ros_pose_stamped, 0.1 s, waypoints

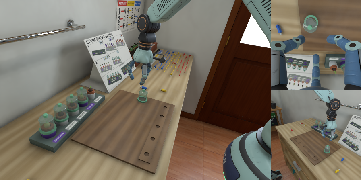R 482 -240 137, 2 0 -100, 46 89 1, 56, tips 0 -35 147, 31 18 147, -31 18 147. Base. Camera 279 454 481, 26 -83 -49, -93 -35 11
pose: {position: {x: 0.4816, y: -0.2402, z: 0.1372}, orientation: {x: 0.236, y: 0.972, z: 0.003, w: 0.012}}
gripper: {position: 0.0558}
thumb: {thumb_x: 0.0000, thumb_y: -0.0355, thumb_z: 0.1469}
index: {index_x: 0.0314, index_y: 0.0181, index_z: 0.1467}
middle: {middle_x: -0.0309, middle_y: 0.0183, middle_z: 0.1468}
base: {forward: 0.0000, left: 0.0000, turn_left: 0.000}

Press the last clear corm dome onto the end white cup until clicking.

pose: {position: {x: 0.4599, y: -0.2593, z: 0.1072}, orientation: {x: 0.236, y: 0.972, z: -0.001, w: -0.002}}
gripper: {position: 0.0564}
thumb: {thumb_x: 0.0000, thumb_y: -0.0361, thumb_z: 0.1460}
index: {index_x: 0.0309, index_y: 0.0183, index_z: 0.1456}
middle: {middle_x: -0.0310, middle_y: 0.0178, middle_z: 0.1459}
base: {forward: 0.0002, left: 0.0005, turn_left: 0.000}
